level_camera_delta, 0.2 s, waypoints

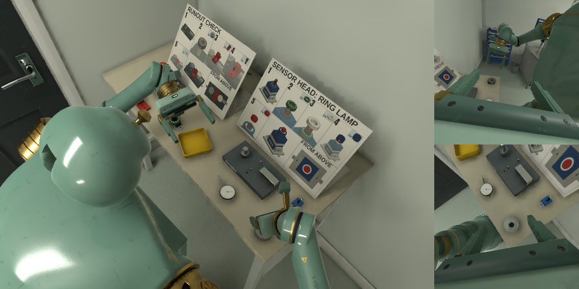R 149 832 347, -14 86 49, 96 0 28, 86. L -64 689 549, 54 22 -81, -84 4 -55, 110. Base. Camera 1827, 0 81 58, 100 0 0

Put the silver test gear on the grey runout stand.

R500504499500500500500 L500501500 B500500500
